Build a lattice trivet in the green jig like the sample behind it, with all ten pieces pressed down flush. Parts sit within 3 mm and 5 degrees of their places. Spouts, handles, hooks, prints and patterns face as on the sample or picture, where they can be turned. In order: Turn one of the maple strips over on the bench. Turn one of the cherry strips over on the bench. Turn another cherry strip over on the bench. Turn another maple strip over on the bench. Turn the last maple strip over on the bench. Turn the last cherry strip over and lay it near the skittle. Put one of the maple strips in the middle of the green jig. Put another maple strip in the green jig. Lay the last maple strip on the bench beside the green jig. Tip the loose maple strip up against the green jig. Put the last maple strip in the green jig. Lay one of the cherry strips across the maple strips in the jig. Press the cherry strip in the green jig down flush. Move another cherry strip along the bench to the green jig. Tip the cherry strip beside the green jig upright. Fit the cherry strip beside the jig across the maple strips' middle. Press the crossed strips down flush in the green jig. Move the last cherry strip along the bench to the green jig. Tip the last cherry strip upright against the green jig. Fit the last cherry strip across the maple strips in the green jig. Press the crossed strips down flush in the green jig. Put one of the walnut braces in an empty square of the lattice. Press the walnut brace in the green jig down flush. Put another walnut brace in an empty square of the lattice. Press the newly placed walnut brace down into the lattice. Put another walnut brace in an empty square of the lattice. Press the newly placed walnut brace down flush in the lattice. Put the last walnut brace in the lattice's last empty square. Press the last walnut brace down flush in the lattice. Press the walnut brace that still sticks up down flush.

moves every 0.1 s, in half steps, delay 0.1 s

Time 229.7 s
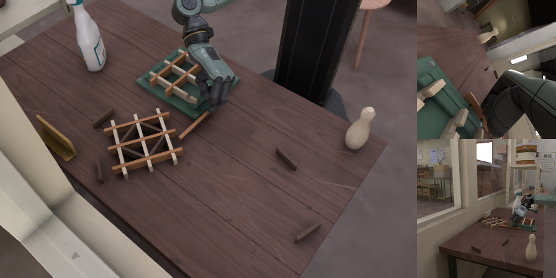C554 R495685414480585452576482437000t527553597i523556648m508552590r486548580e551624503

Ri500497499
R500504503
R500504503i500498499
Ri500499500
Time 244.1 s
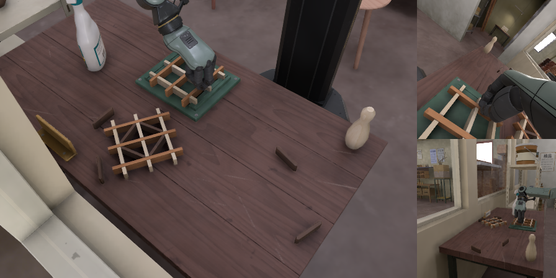C554 R488681434502600495577496437000t519549648i530559649m508561649r486549574e534616494

R501540504
R500544506i501502501r500501499
R500546506m500499500r500500501
Ri501503501r500500501
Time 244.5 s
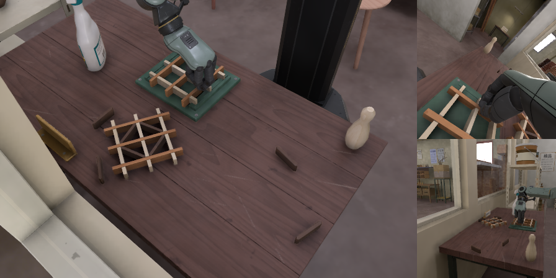C554 R488681434502600495577495437000t519548648i530558648m508561649r486550572e533616494

Rt500502499
hold
R499542507i501504502
R499524507t500498500i502508502m500503500r500500502
R499504507t500492500i503513502m501511501r500499505
R500490506t500487501i502517502m500513501r500499506
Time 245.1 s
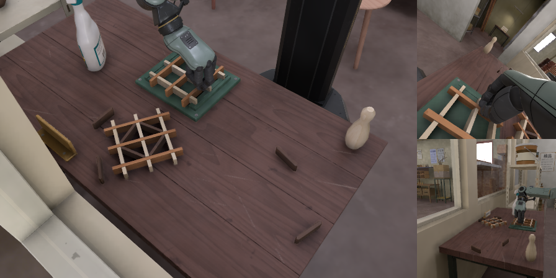C554 R488681434502600495577496436000t518547648i530559649m508561649r486550573e534617494

R506476500i501516502m500512501r500499505
R522464480499502501500m500507500
R538464459500508500500i499503500
R540476453503520497500t501500500
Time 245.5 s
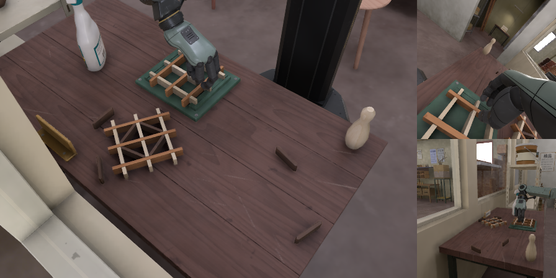C554 R490676433501600496577496436022t518535649i532577651m508575650r486548579e536618495

R538488456503532497500
R536494460501536496500t501501500i499499499
R533496463501536496500
R532496464501536496500i500499500
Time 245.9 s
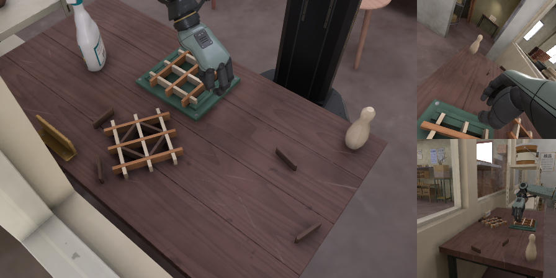C554 R499673423503600498561497421022t519535649i531577650m508576650r486548580e544621495

R532498464501536496500
R531500463500536494500
R531500463500536494500
R534498466499536496500
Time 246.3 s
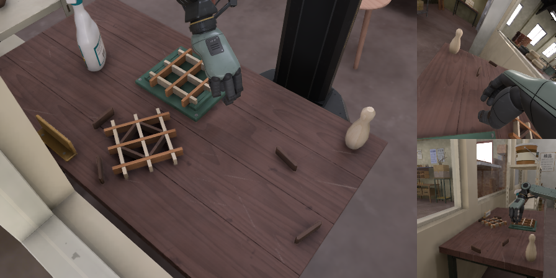C554 R506672415506600498537496407022t519536649i531576650m508576650r486548580e551623498

R534498466499536496500
R532500464499536496500
R532500464499534496500
R531500466499534496500
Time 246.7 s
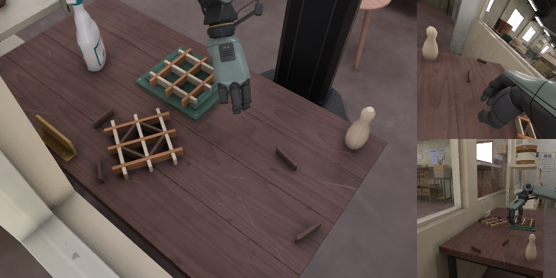C554 R513672407509600496510496401021t519536649i531576650m508576650r486548580e559625501

R531502466499536496500
R532502464499536496500
R534502466499536496500
R534502466497536494500
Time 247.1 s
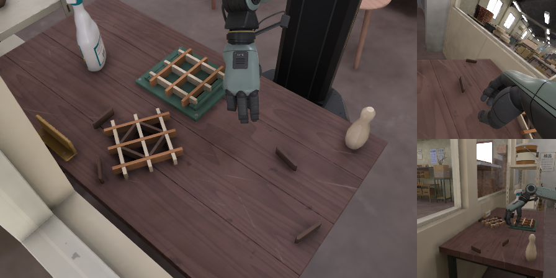C554 R520672398511599493482495402021t519536649i531576650m508576650r486548580e564626503

R532502464496536496500
R532502464497536497500
R534504466497536497500
R534504466496536496500
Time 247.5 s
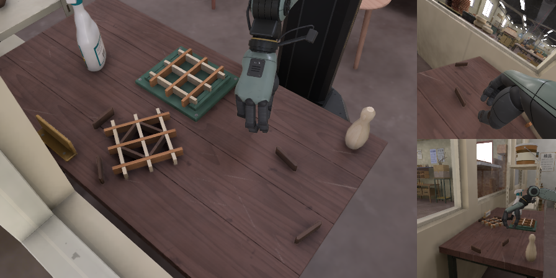C554 R528672390511599489456495410021t519536649i531576650m508576650r486548580e568627503

R534504466496536496500
R534504466496536496500
R533506463496536496500
R536514460497532497500
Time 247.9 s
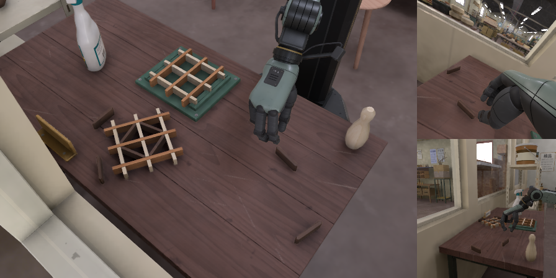C554 R535673383510598483433494426021t519536649i531576650m508576650r486548580e570627500

R538520459496526499500
R526524470497516500500
R511524489
R501514499
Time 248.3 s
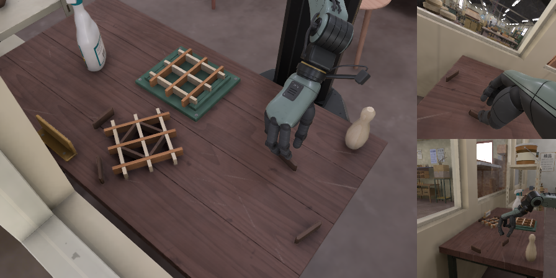C554 R542677374508597479420494441021t519536649i531576650m508576650r486548580e571625493

hold
hold
hold
R501508501
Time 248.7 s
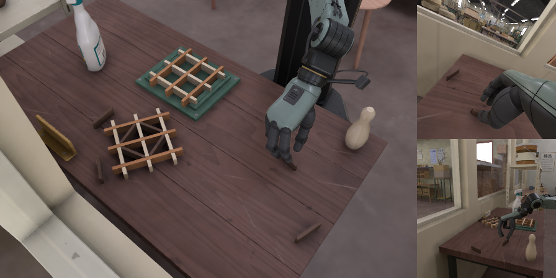C554 R542679374508597479419494441021t519536649i531576650m508576650r486548580e571625493

R501516501
R500528500
R499536499
R500532500
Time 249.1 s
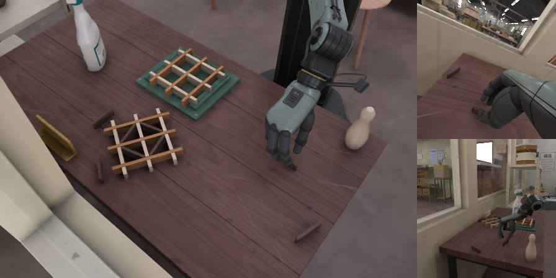C554 R543683374508597479419494441021t519536649i531576650m508576650r486548580e571625493

R500520500
R501510501
hold
R499500501
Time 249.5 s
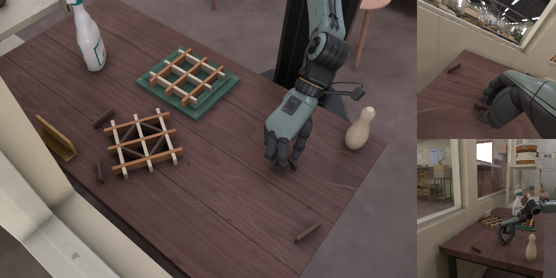C554 R543688374508597479419494441021t519536649i531576650m508576650r486548580e571625492

hold
R500500500
hold
Rt500503500i500496500m500497500
R500502500t500505500i500494500m500495500
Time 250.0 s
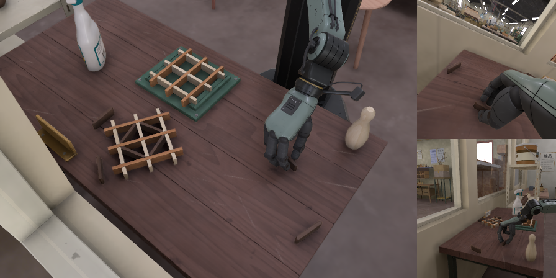C554 R542688374508597479419494441021t519536649i531576650m508576650r486548580e571625493

Ri500494500m500495500
Rt500504500i500494500m500495500
Rt500504500i500494500m500495500
Rt500504500i500494500m500495500
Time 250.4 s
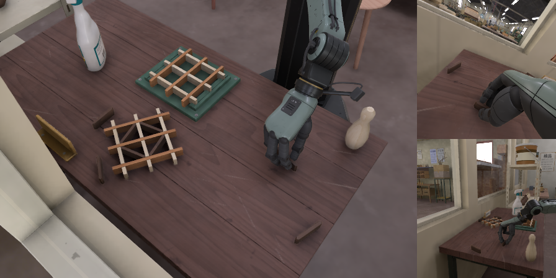C554 R542688374508597479419494441011t520540649i531570650m508571650r486548580e571625493

Rt500504500m500495500
Rt500501500i499497499m500499500
Rt501513496i498492497m499495497r500500498
Rt503525490i497487495m499490494r500500496
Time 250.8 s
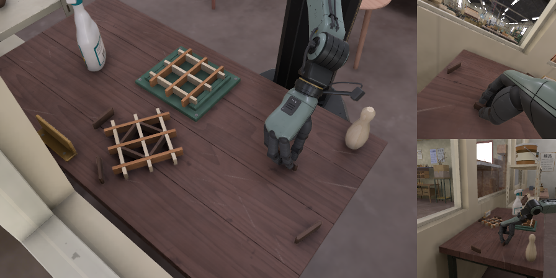C554 R542688374508597479419494441006t520541649i531566651m508567651r486548580e571625493

R500494500t504534485i496484493m499486492
R500482500t504532486i496484493r500500496
R497462503t504532486i496482492m499485492r500500497
R496438507r500500497
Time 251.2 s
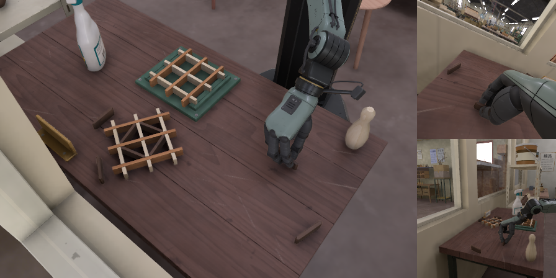C554 R542686374508597479419494441003t519544648i531565650m509566649r486548575e571625493

R483428523500504500500r500501497
R465434547501512499500
R451452567501516499500i494484493r500501497
R442472577500518500500
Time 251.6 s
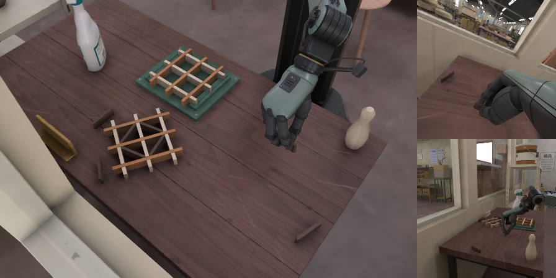C554 R538672380507597478417494444002t520544648i533564650m511567649r486549572e571626497

R439486583500520500500r500501497
R437492584500520500500
R437496584501520501500
R437500584501520501500t505532486r500502499
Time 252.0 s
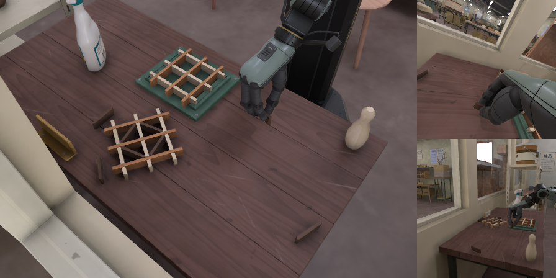C554 R525667397505597477410494457002t519544648i530565650m510567649r486550568e572628509

R437500584501518501500
R437502584501518501500
R437504584501520501500
R437506584501520501500
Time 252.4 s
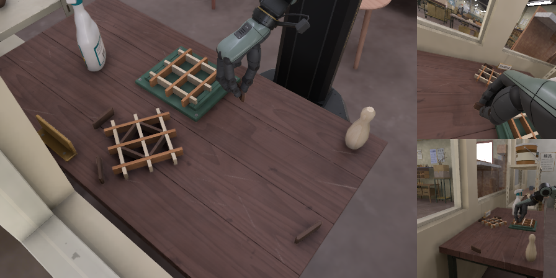C554 R511667416501597477405494470002t519544648i530565650m510567649r486552567e575628519

R439506583501520501500
R437508584501520501500
R442514580501518501500
R447520571501514501500t506532486m496484492
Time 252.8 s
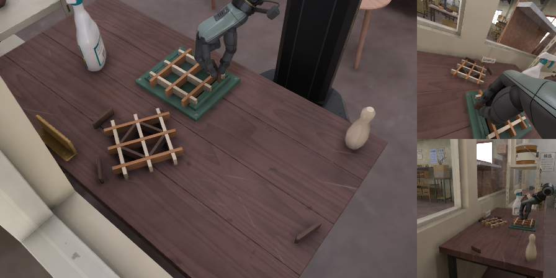C554 R497668434498597477401494484002t519544648i530565650m510567649r486552567e580628524

R461526551
R482528524
R494520506501502501500
R500510500m500486493
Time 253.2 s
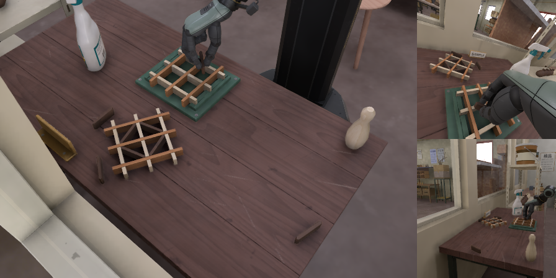C554 R489673446497597477401494490002t519544648i530565650m507566649r486552567e583628525

hold
hold
hold
hold
hold
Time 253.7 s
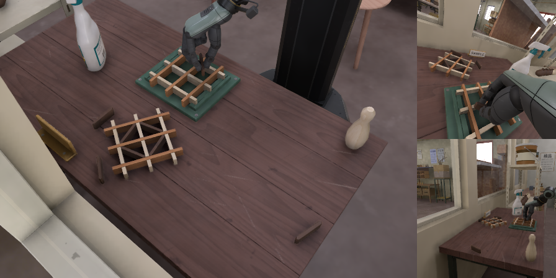C554 R489675446496597478401494491002t519544648i530565650m507566649r486552567e583628525

hold
R499510501490502499500
R499520501483504497500
R499520501487504499500
R499514501
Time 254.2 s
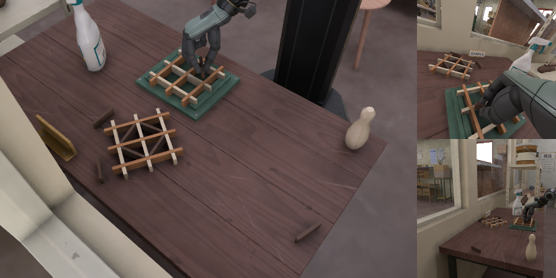C554 R489677445497596471400494493002t519544648i530565650m507566649r486552567e584627526

R500508503
R500506506
R500506503504500501500
R501504499510500501500
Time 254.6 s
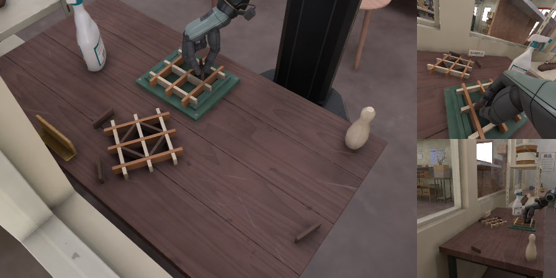C554 R488679446496595470400494493002t519544648i530565650m507566649r486552567e585627527

R501506496510500501500
R499512496508500500500
R499514499
R500514500
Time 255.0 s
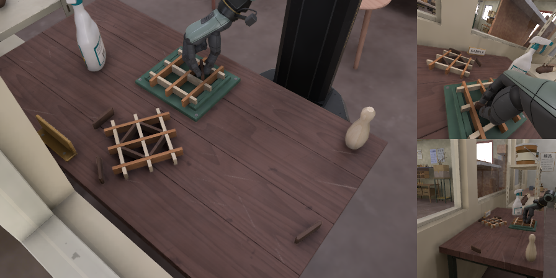C554 R489680445496597476400494493002t519544648i530565650m507566649r486552567e583627526

R500512500
hold
hold
Rt505532486
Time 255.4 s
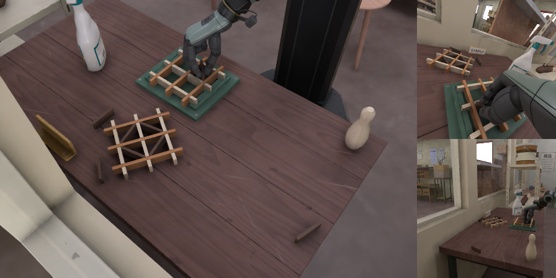C554 R489681446495597476400494493002t519544648i530565650m507566649r486552567e583628526

hold
Rt503525490i498487495m500490495
R497502500t501509498i500496499m500496499
R497498500t501500500i500501500m500501500
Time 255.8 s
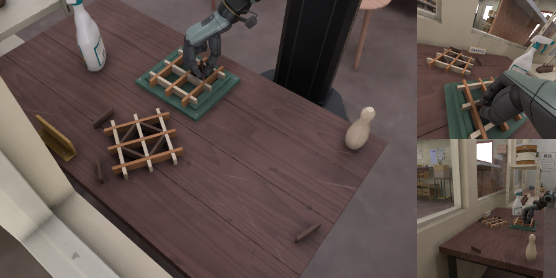C554 R489682446496597477400494493003t519543649i530565650m508566649r486552567e583628526

Rt500500499
Rt500500499i499501500m500501500
Ri499501500m500501500
R500498500t500499500i500504500m500503500
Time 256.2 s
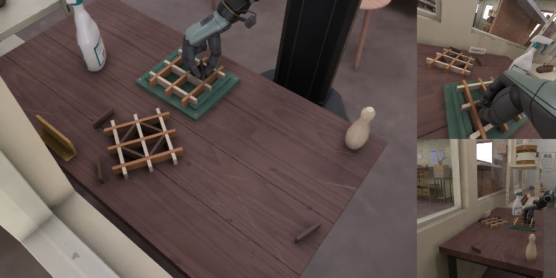C554 R489681445496597477400494493007t519540649i530566651m507567649r486552567e583628525

R500488500t500498500i500505500m499504500
R500478500t500497500
R500474500t500498500i500501500m500501500
R500476500t500501500i500502500m501500500r500498504
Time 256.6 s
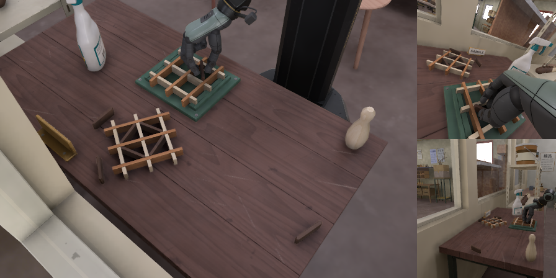C554 R488678446496597476400494493014t519538649i530571651m507571650r486552567e583628525

R500484500m501501500r500497507
Rt500502500i501501499r500497508
Rr500498507
Rr500499505
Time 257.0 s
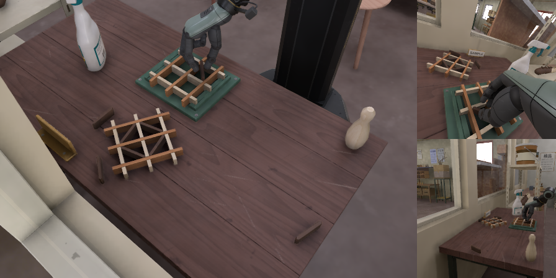C554 R489676446496597476400494493013t519540649i530572650m508572650r486549575e583628525

Rt500502500i500499500m501499500r500500504
R500500503508500500500t500505500i500496500m501496500
R500500503520498500500
R499500504525498500500t500505500i500496500m500495500
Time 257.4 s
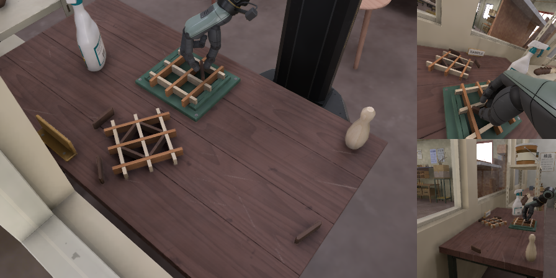C554 R489676446496598481400494492008t519543649i531570650m509570650r486548580e582628525

R499502504528498500500t500504500i500496500m500495500
R499504501524500498500t500504500i500496500m500495500
R500506500518500498500t500504500i500496500m500496500
R501510501t500501500i499500500m500499500
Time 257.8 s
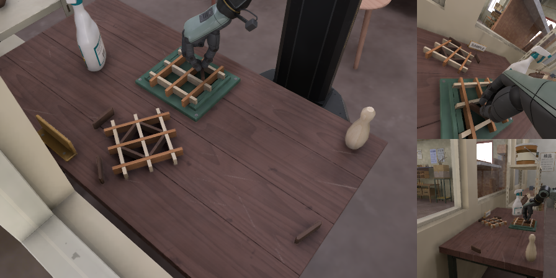C554 R488676447496600499400496491000t519548649i531565650m509564650r486549580e577628520

R501514501t501508497i499496499m499496498r500500498
R501514501t502519492i498491496m499491495r500500496
R501516501t503526489i498487495m498487494
R500520500t503523490i498489495m499488494r500500496
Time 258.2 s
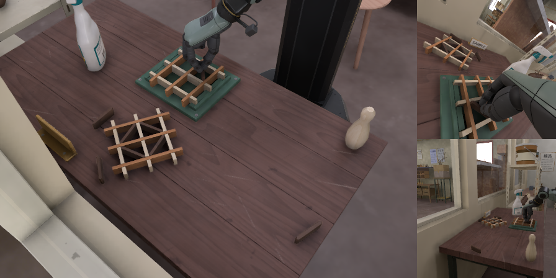C554 R489679448496600502401497490000t519551648i530562649m508562649r486549577e576628519

R500522500t503524490r500500497
R501524501t504523490i498492496r500500497
R501528501t503524490r500501497
R503530503t503524489i497491496m497487493r500501497
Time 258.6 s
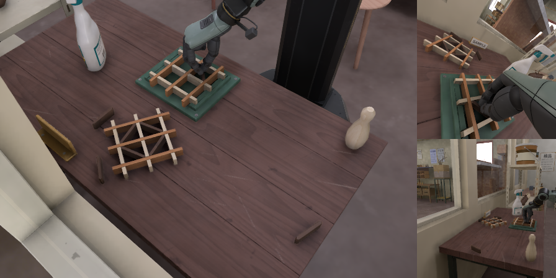C554 R488681448496600502401496490000t519551648i531561648m510562650r486549573e576628519

R504532501501500499500t504525489i497490496r500501497
R506536503t504526488m498486493r500501497
R506540506t504522491i498492497m500488494r500501498
R504540507t504517493i499494497m500490495
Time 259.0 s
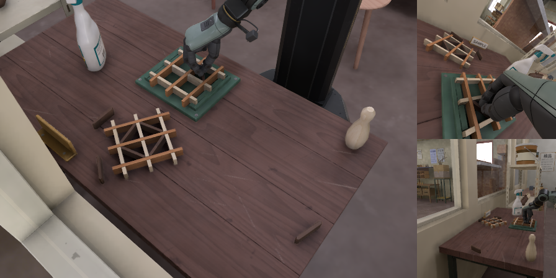C554 R489682448495600502401495491000t519552647i530561649m509563650r486550569e576628519

hold
Rr500500501
hold
Rt503519492i498493497
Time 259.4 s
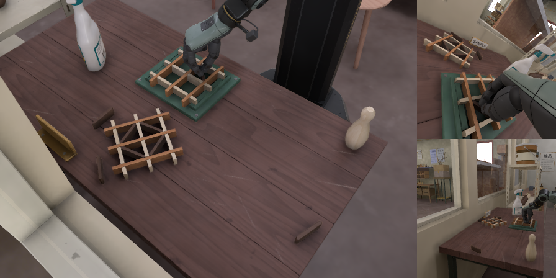C554 R489682448495600501401495491000t519552647i531561648m509563650r486551569e576628520

R500538506t503520492i498492497m498488494
R496538504
Rt504522491i497491497m498487494
Rt504523490
Rt504524490i497491496m497487493r500500499
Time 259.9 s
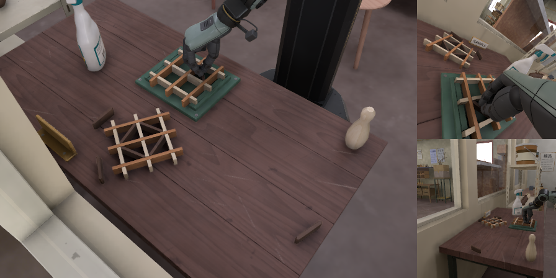C554 R488682448496600501401496491000t519552647i530560648m510563650r486551570e576628519

Rt504525489m497487493
Rt504526488i498490495m497486492r500501499
Rt505527488
R497536506t505528487i498489495m498485492r500501499
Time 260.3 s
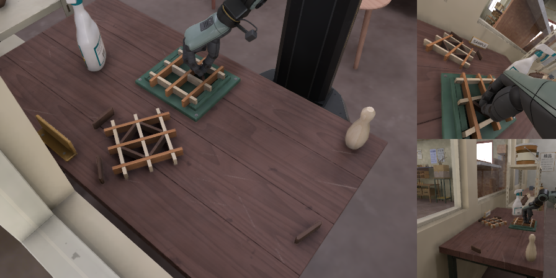C554 R488682447496600501401496491000t518552647i529560648m508563650r486551569e576628519

R497520506t506529487
R499504507
R499496507
R497488506
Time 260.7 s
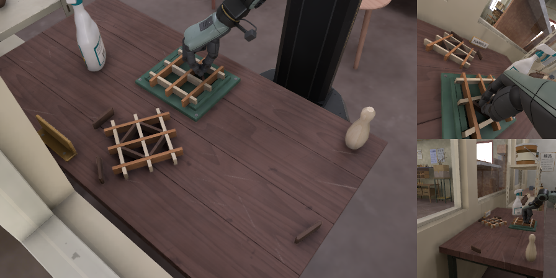C554 R488682447497600502401497490000t518552647i530559648m503563650r486552568e576628519

R499472504
R500464500t505523489m503491495
R500470500t505523488m503491494
R499480499t504524488i496487494m502490494
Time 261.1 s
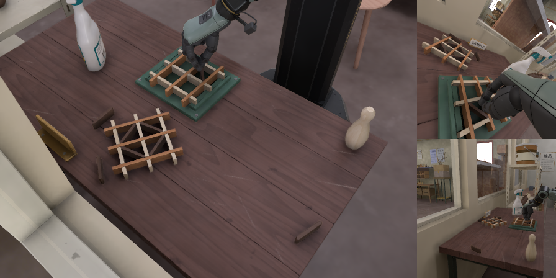C554 R488676448497600502401497490000t519556646i531562649m505558648r486552568e576628519

Rt502525487i495485493m498489493
R500498500t501523489i495485494m497490495
hold
Rt500520490i497486494m497492495r500501499
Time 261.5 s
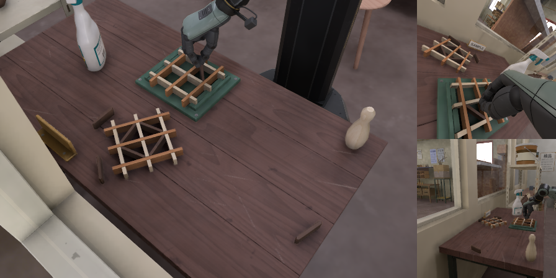C554 R488674448497600502401497490000t522556647i531564650m510558648r486552568e576628519

Rt498510495i498492497m497498498r500501497
Rt498504498i499495499m497501500
Rt499499499i499498500m499502501r500501497
R500502500t499496500i500499500m500504502r499500500
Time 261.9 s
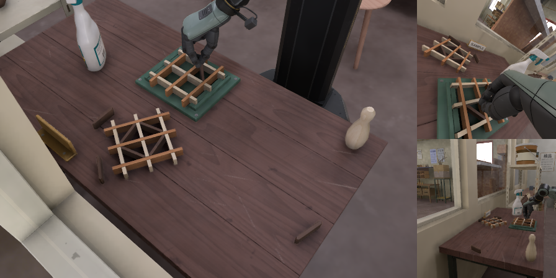C554 R488674448497600502401497490000t520555646i532564650m506559648r486552565e576628519

R501510499500500494500i500500499m500504502r500499503
R501520496501500487500t499497500i501500500r500498505
R501528496501500484500i500499500r501498506
R501534499501500484500
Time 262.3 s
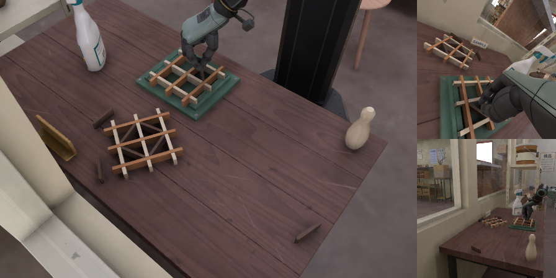C554 R489677448503600503401503490000t520552646i532564650m506562650r486551569e574628517

R500528500501500490500i499499500r500499503
R500518500t501511496i498495497m499495497
R503516500t503522490i497489495m499490494r499500500
R506520503t502516494i498492497m499493497r500501497
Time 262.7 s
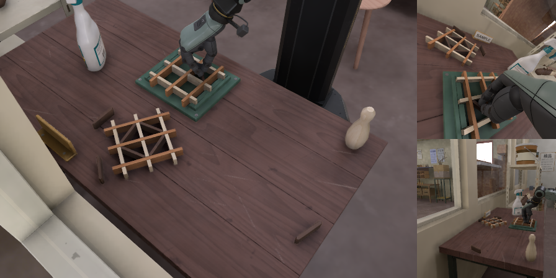C554 R489681447508600503401509490000t520553646i531562650m506560648r486550572e572628515

R507524504t501506498i499497499m501499500
R507528504t500499501i499499500m502502502r500501497
R507528504t500500501r500500499
R507528504m501502502r500499502
